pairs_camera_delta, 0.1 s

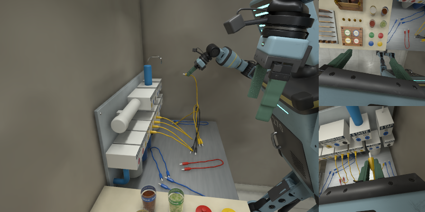R 194 -214 1189, -68 64 37, 13 -38 91, 14. L 197 -9 355, -10 90 42, 32 -37 87, 110. Base. Camera 693, -3 -92 -38

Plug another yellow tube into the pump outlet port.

R: position x=+0 y=-59 z=-18 rotation rx=+0.1 ry=+0.1 rz=+2.5 grip=-14 | L: position x=+0 y=+0 z=+0 | base forward=+0 left=+0 turn_left=+0.0
